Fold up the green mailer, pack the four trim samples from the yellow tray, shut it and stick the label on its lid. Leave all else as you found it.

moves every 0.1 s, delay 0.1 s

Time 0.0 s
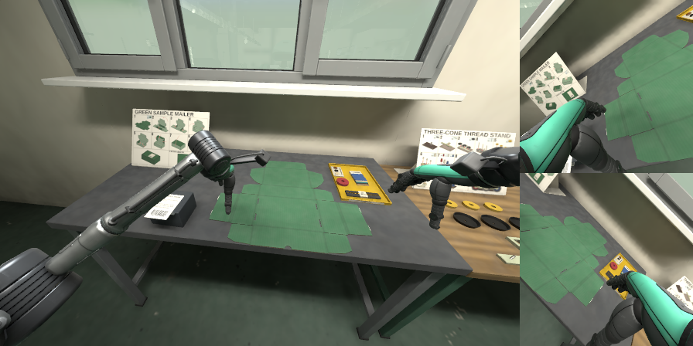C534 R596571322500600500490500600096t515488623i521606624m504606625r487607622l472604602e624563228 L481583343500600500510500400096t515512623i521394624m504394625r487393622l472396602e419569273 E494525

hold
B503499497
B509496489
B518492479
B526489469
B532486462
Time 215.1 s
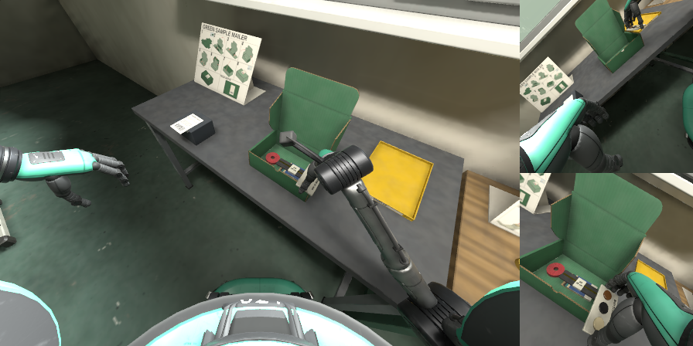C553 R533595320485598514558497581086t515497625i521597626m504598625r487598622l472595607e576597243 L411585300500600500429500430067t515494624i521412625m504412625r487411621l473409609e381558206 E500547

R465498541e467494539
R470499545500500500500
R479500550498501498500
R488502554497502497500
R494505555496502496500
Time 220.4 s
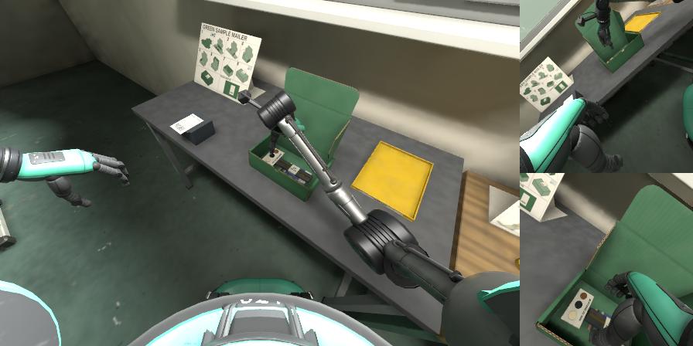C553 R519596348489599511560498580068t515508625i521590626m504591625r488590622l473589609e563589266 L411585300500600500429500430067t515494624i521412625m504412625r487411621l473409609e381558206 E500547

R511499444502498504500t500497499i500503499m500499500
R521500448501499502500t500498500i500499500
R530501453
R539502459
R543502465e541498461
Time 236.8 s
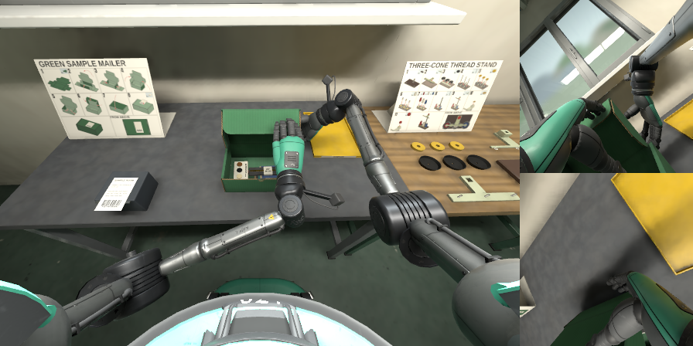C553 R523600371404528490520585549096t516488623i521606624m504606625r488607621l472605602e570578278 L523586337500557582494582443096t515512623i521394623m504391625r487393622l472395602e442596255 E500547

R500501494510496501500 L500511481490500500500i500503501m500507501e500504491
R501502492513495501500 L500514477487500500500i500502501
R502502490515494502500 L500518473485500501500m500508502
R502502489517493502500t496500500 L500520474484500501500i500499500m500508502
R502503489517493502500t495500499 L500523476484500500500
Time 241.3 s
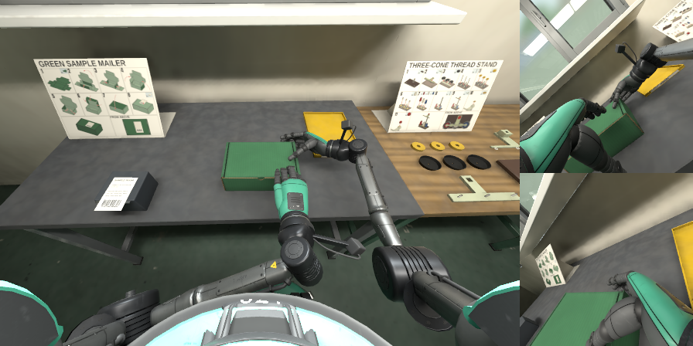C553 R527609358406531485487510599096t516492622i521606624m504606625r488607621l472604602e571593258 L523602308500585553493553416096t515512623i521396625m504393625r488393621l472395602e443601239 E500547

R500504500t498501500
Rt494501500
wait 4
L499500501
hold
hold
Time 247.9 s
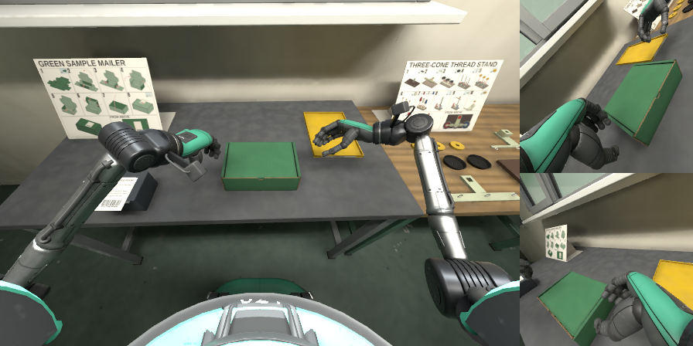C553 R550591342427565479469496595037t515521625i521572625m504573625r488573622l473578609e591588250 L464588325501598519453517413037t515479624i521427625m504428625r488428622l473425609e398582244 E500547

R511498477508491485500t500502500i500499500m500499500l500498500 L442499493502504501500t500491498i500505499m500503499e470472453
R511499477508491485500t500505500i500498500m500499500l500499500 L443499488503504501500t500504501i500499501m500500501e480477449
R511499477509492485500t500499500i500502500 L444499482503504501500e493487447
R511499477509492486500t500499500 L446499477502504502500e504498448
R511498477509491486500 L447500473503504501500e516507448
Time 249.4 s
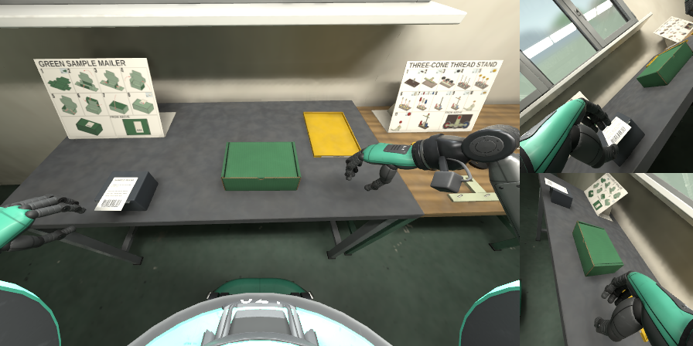C553 R568591310498600500430498572034t515522624i521572625m504571625r488572622l473574609e609579223 L390595285519582554466557425034t515477625i521429626m504429626r488428622l473426609e422581180 E500547

L482508482504497494500
L492505491
R500500500500500499500
L501501500500500500500
R500500500500500500500
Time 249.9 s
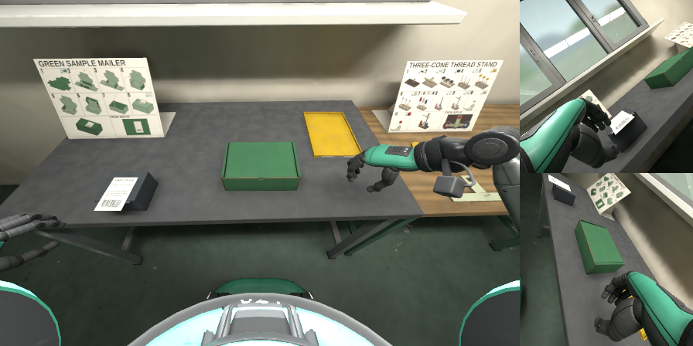C553 R568591309500600501430500571034t515522624i521572625m504571625r488572622l473574609e610579222 L383597279522578559473563427034t515477625i521429626m504429626r488428622l473426609e425583181 E500547

hold
L501503503503500499500t500497500i500502500m500501500r500503500l500503500
L503509507508500497500t500492498i500505499m500503499
L504515510512500495500t500497499i500502499m500502499
L505518512515501494500t500493498i500504499m500503499
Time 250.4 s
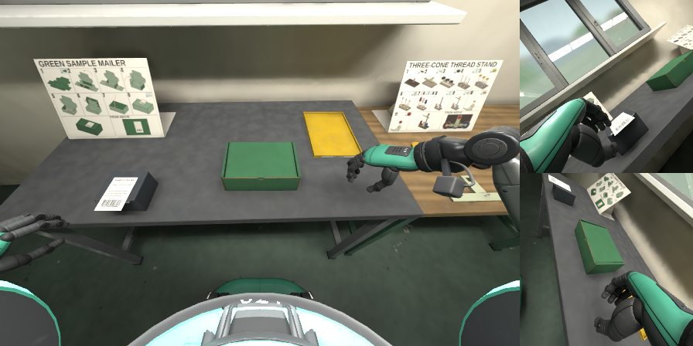C553 R568591309500600500430499571034t515522624i521572625m504571625r488572622l473574609e610579222 L384600281524573564475568432026t515473624i521432625m504431625r488430622l473428609e427585183 E500547

L506519513517501494500t500501500i500500501m500500501
L506520513517500494500t500496500i500503500m500501500
L507518516515500494500t500501501i500502500m500503500r500504500l500504500
L508515520512500495500m500501500
L508510524508500497500t500494498i500504499m500503499
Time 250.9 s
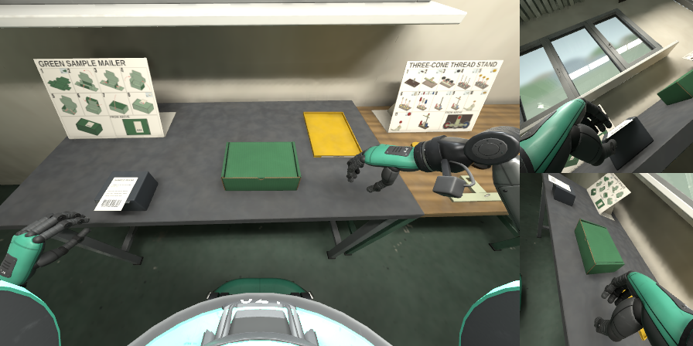C553 R568591309500600500430499571034t515522624i521572625m504571625r488572622l473574609e610579222 L387608288531550581482587453021t515470624i521435625m504433625r488433622l473431609e433594195 E500547

L509506527t500501500i500499500m500499500
L508502525t500497500i500501500m500501500r500503500l500503500
L507501520t500504502i500499501m500501501r500502500l500502500e498502507
L505500515t500501500i500499500m500500501l500502500
L504500514t500493498i500504499m500503499
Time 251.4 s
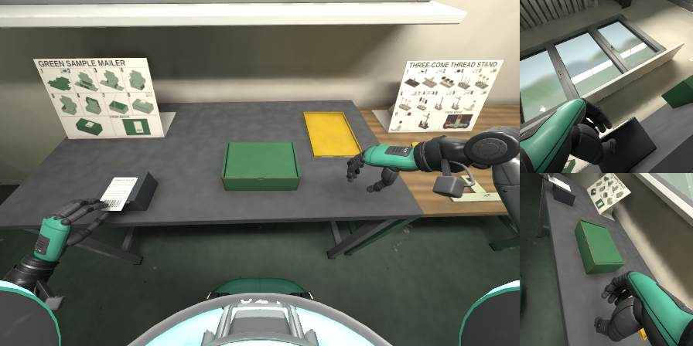C553 R568591309500600500430499571034t515522624i521572625m504571625r488572622l473574609e610579222 L391610300532545583484589458019t515469624i521436625m504435625r488437621l473434609e434597203 E500547

L504500511t500499500i501500500m500501500
Lt500494499i500503500m500502499
Lt501489497i500505499m500503499
Lt500502501i500500501m500502500
Lt499502502i500502501m500503501r500505500l500505500
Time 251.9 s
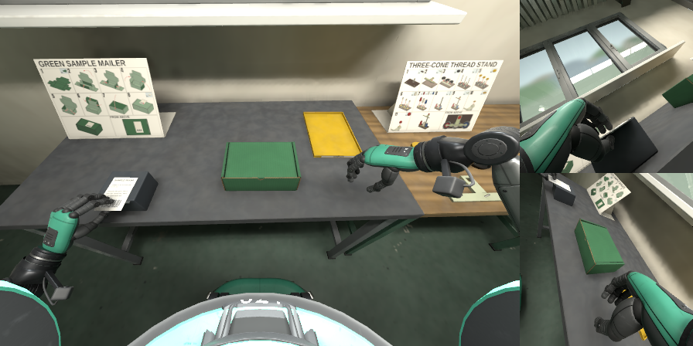C553 R568592309500600500430499571034t515522624i521572625m504571625r488572622l473574609e610579222 L392610304532546583484589457006t516460622i521440624m504438624r488437621l473435609e434598204 E500547

Lt499504503i500502501m500503501
Lt500499501i500505500m500504500r500505500l500505500
Lt500496500i500506500m500505500r500505500l500505500
Lt500495500i500501500m500505500r500505500l500505500
L500500500t500495500m500500499r500505500l500505500
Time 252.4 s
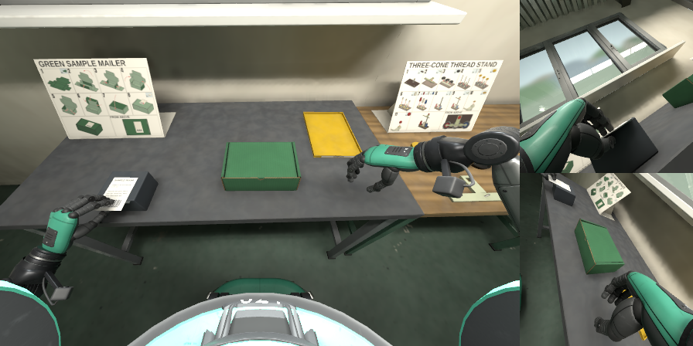C553 R568592309500600500430499571034t515522624i521572625m504571625r488572622l473574609e610579222 L392610304532545583484589458004t515462624i521443626m504442626r488444622l473443609e434598204 E500547

Lt500496500i500499499m500499499r499500500l500504500
Lt500496498i500506498m500504498r500502499l500504500
Lt501489496i499511497m500506499r500504498
Lt502483493i499514496m500508498r501505498
Lt502484493i499513495
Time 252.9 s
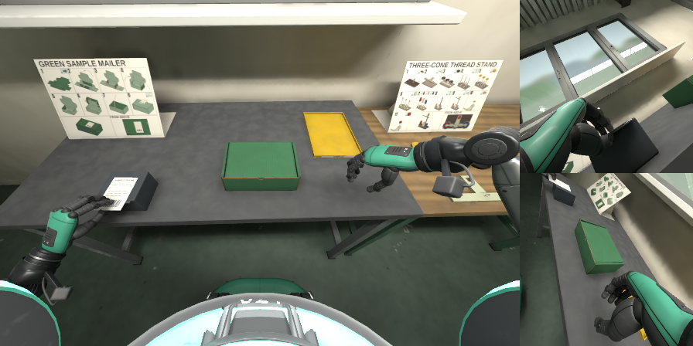C553 R568592309500600500430499571034t515522624i521572625m504571625r488572622l473574609e610579222 L392610304532545583484589458000t515458624i521443626m504443625r487445622l473448609e434598204 E500547

hold
hold
Lt502486494m501506497
hold
hold
L500494502498500500500
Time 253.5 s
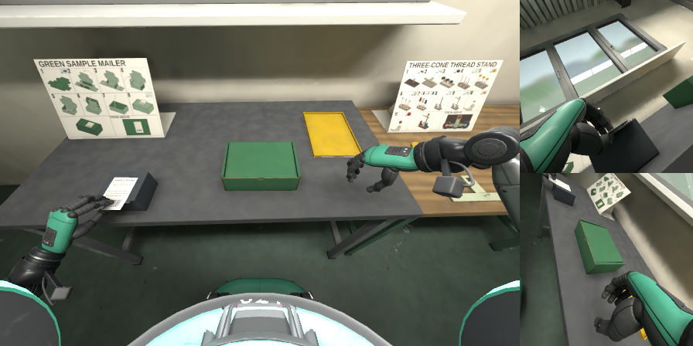C553 R568592309500600500430499571034t515522624i521572625m504571625r488572622l473574609e609579222 L392609304532545583484589458000t515456623i521444625m504444625r488446621l473448609e434598205 E500547

L500487504497500500500
L500481506496500500500
R500499500 L500478508495500500500t501484493i499510496m500502499e487493488
L500476509495500501500t501481492m500501500e479489484
L500477508495500501500i499506498e476487483
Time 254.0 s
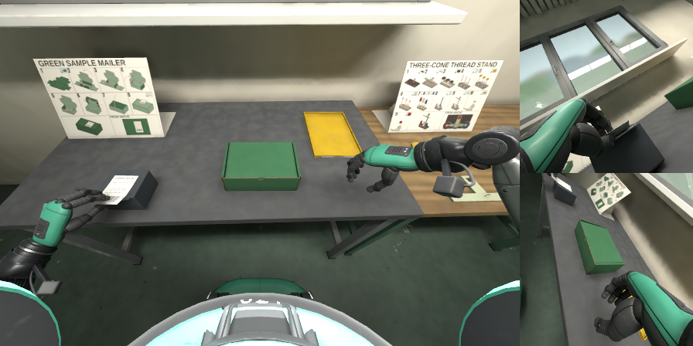C553 R568591309500600500430500571034t515522624i521572625m504571625r488572622l473574609e610578221 L393603306532552579484585450000t516462625i521450623m505449623r488449620l473448609e430595200 E500547

L500476507496500500500e480490489
L499473506497500500500e484493494
L500478507497500500500i500508497m500503499e488495498
L500483510t502483493e489497501
L500486511t501487495i500508497r500499501
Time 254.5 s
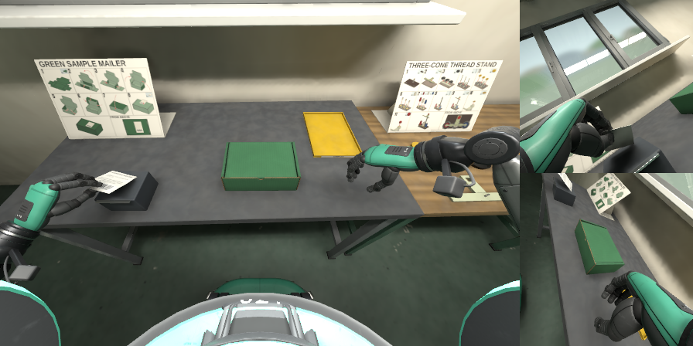C553 R568591310500600501430499571034t515522624i521572625m504571625r488572622l473574609e610579222 L392593310532556576484583446000t516458624i521449624m504448624r488449620l473448609e422592198 E500547

L500486510t501490496i499506497m500502499
L500482507501500500500
L500480504503499500500
L500480502504499500500r500501500
L503480501504500500500
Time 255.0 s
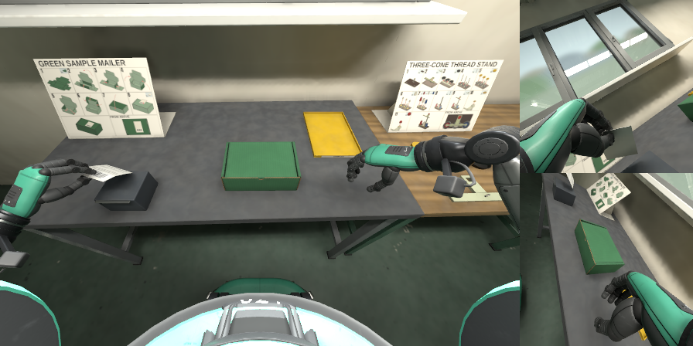C553 R568591309500600500430499571034t515522624i521572625m504571625r488572622l473574609e610579222 L392584314532555578484584448000t516459624i521449624m504448624r488448621l473448609e419591199 E500547

L515479504502500501500
L530479508500500501500
L545485513498499501500e501495489
L553493516497499502500
L556499517497499502500t501489496i499507497r500501500
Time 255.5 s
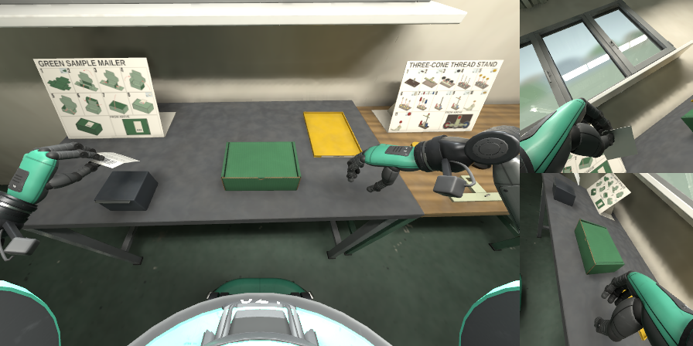C553 R568591309500600500430499571034t515522624i521572625m504571625r488572622l473574609e610578222 L406576318530555578483584448000t516459624i521449624m504448624r488449621l473448609e419591197 E500547

L555500518498500502500t502487495i499508497m500503498
L555500518498500502500t502485494i499509496m500504498r500501499
L555500517497499502500t502484494r500501499
L551500515497499502500
L544499514e506510516
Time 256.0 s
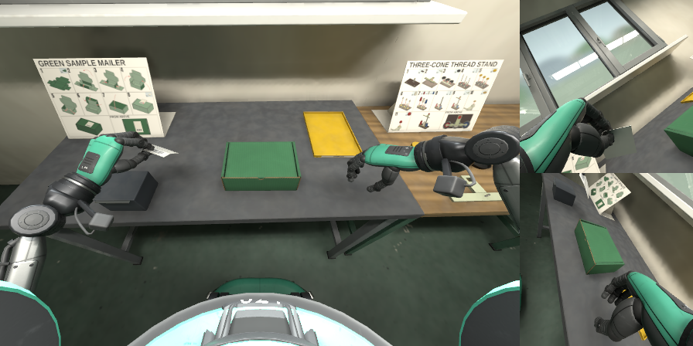C553 R568591309500600500430499571034t515522624i521572625m504571625r488572622l473574609e610578222 L433576326527560575481580443000t515459624i520449624m504448623r488450620l473448609e417589196 E500547

L534499511499500501500e515513516
L525499508499500501500e517512513
L513500504e512507508
L505500502t501491497i500507497m501502499r500499501e505503503
L500500500
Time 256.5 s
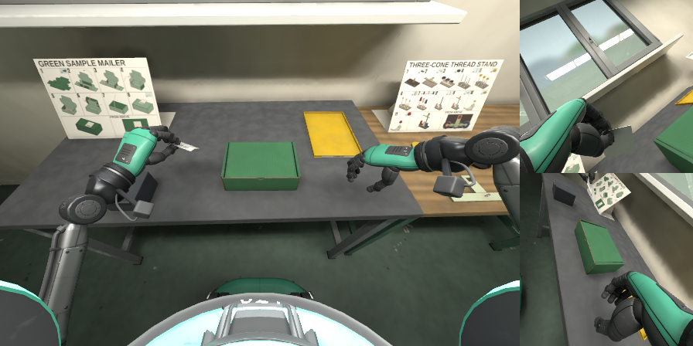C553 R568591309500600500430499571034t515522624i521572625m504571625r488572622l473574609e610579222 L446576330526561575480579442000t515459624i520449624m504448624r488450620l473448609e422594202 E500547

hold
hold
hold
R497500505500499500500t500503500i500497500m500497500r500497500l500497500 L504499505496501499500
R494499511500498500500t500506499i500497499m500499499 L508498510493501499500
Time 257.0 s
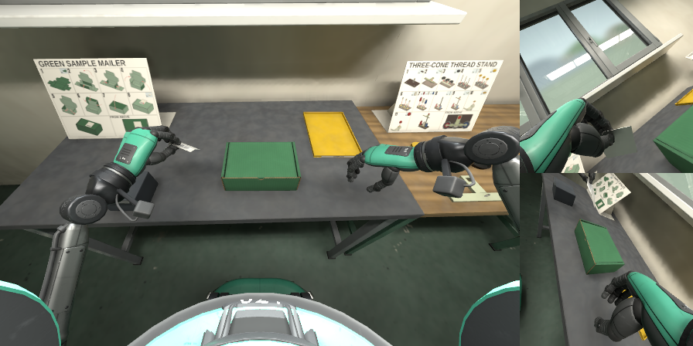C553 R568591309500600500430499571034t515522624i521572625m504571625r488572622l473574609e610579222 L446576330526562574480579442000t516459624i520449624m505448624r488449621l473448609e422594203 E500547

R491498517500497500500t500502500i500498500m500498500r500498500 L513496518489502499500t502489496i500507497r500501499
R490498520499496501500t500505499i500497500m500499500 L516496522486503498500t502490496
R488498523499496501500t501510498i500494499m500497500 L518495525484504498500t501489496
R486497525500495501500t500501500i500499500m500499500 L519495526483503498500t501487495i499508496m500503498
R484497528500495501500t500496501i500502500 L521494526482503498500t502485494i499509496m500504498
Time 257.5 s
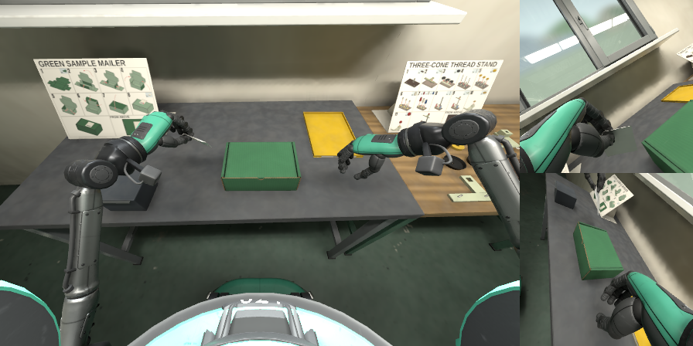C553 R563591319499600499426500567020t516532623i521565625m504567625r488569622l473571609e611577233 L454575339532575558478565427000t516459624i521449624m505448624r488450620l473448609e426599221 E500547

R483497529500495502500 L524495524483503498500t502484494i499510496
R484497530500495502500m500501500 L533498519488498496500
R484497530500494502500 L544501513494492494500e518500519
R484497530500494501500t500499500 L551503508498488492500e514501508
R484497529501495501500 L552504505501487492500e509501505
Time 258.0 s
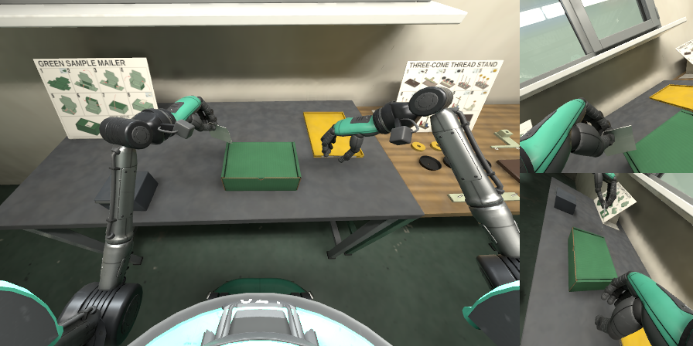C553 R555589334497600497419499559027t515526624i521568625m504568625r488569622l473571609e606576250 L471574348536584542486549414000t516459624i520449624m505449623r488450620l473448609e430598243 E500547

R485497526501495501500 L551508503503486492500e511502500
R487497522500496501500 L548511500505486493500e514503496
R489497519500497501500 L542512499506487493500e515503494
R491499516500497501500 L536512498506489494500e514503495
R493498513 L527509498505491495500t501491497i500507497m500502499r500499501e509502498
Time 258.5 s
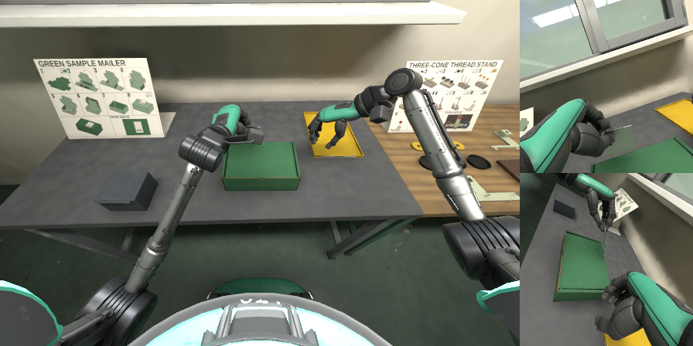C553 R548588346496600497415498553028t515525624i521568625m504568625r488569622l473571609e598575264 L494579350535576555512554417000t516459624i520449624m505449623r488450620l473448609e436599244 E500547

R494498511501498500500 L519506498504494497500e505500501
R496499506 L510503499t501490496i500508496e502500501
L504501500501499499500t501490497e501500501
Li499507497r500501500
R500499500
